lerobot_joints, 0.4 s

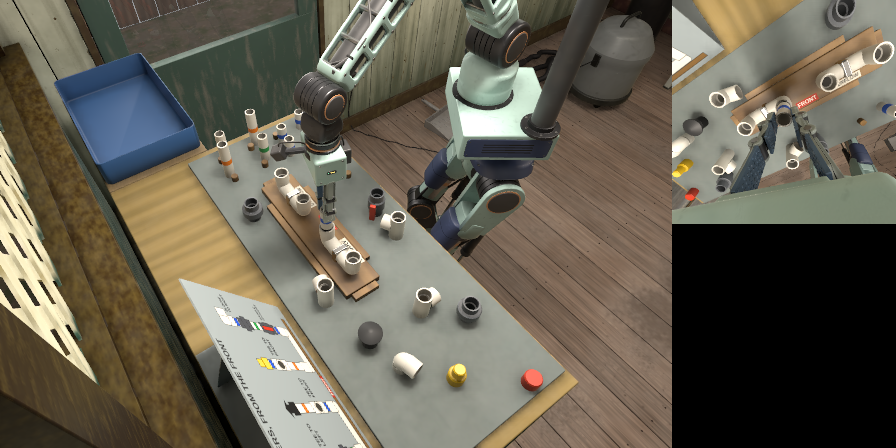R joints -41 32 3 94 -2 54 24, 411 362 157, 0 0 -100, 36 -93 0, 25. Torso joints 415. Base. Camera 362 1001 926, 3 -61 -79, -100 -3 -1
{"j1.pos": -41.1, "j2.pos": 32.5, "j3.pos": 3.3, "j4.pos": 93.5, "j5.pos": -2.1, "j6.pos": 54.1, "j7.pos": 24.3, "grip.pos": 18, "t1.pos": 415.2, "forward.pos": 0.0, "left.pos": 0.0, "turn_left.pos": 0.0}

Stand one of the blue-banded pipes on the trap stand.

{"j1.pos": -41.2, "j2.pos": 33.9, "j3.pos": 3.3, "j4.pos": 94.0, "j5.pos": -2.3, "j6.pos": 52.2, "j7.pos": 24.4, "grip.pos": 0, "t1.pos": 415.1, "forward.pos": -0.1, "left.pos": 0.1, "turn_left.pos": 0.0}
